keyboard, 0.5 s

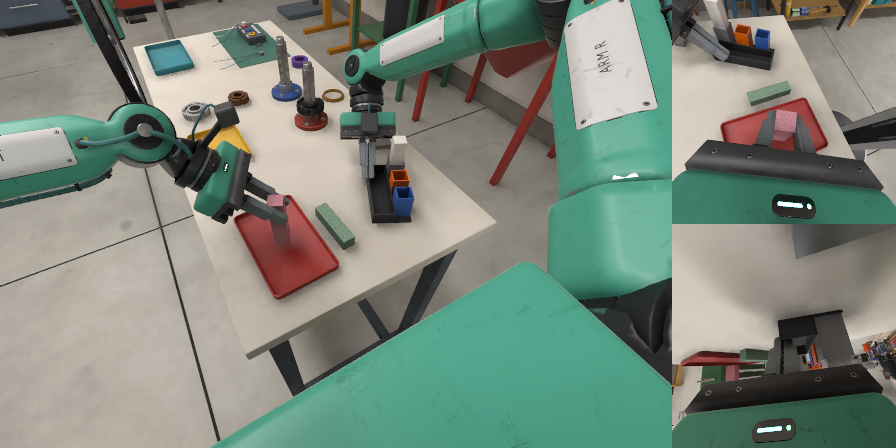R 68 457 505, 3 70 -71, 100 0 4, 2. L -91 384 337, 73 68 3, 4 0 -100, 25. Camera 485, 0 78 62, 100 0 0

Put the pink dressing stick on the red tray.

R> x2 L> f7 x25
